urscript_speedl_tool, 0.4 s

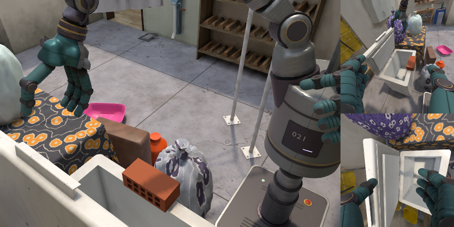R -384 553 712, -37 87 -33, 49 49 72, 136, tips 0 -83 232, 37 81 235, 0 81 235, -37 81 235. L 359 410 547, -88 45 12, 24 22 94, 202, tips 0 120 232, 37 -117 234, 0 -117 234, -37 -117 234. Camera 1010, 0 63 77, 100 0 0

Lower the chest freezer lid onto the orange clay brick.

speedl(in_tool([0.018, -0.212, 0.078, 0.16, -0.18, 0.05]), a=5) # right
rq_move(83) # right
set_thumb([0.000, 0.000, 0.000]) # right
set_index([0.000, 0.000, 0.000]) # right
set_middle([0.000, 0.000, 0.000]) # right
set_ring([0.000, 0.000, 0.000]) # right
speedl(in_tool([0.001, 0.001, 0.002, 0.00, 0.00, 0.00]), a=5) # left
rq_move(0) # left
set_thumb([0.000, 0.000, 0.000]) # left
set_index([0.000, 0.000, 0.000]) # left
set_middle([0.000, 0.000, 0.000]) # left
set_ring([0.000, 0.000, 0.000]) # left
